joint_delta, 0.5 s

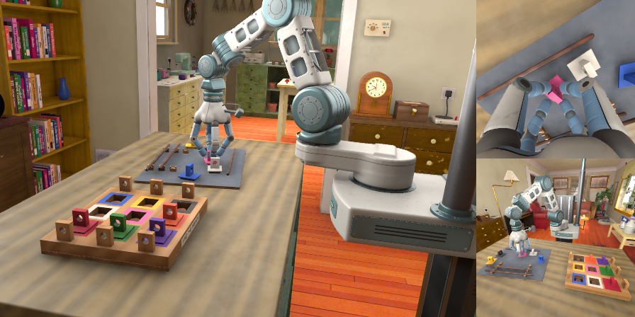R joints 9 18 20 111 0 49 -52, 547 -190 49, 0 0 -100, 91 42 0, 30, tips 0 -24 158, 24 0 158, 0 25 158, -25 0 158. Torso joints 585. Base. Camera 230 978 396, 19 -94 -29, -98 -21 4

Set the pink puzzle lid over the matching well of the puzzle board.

R499500507507500484500494t500503500i489500500m500497500r509500500 B500500500
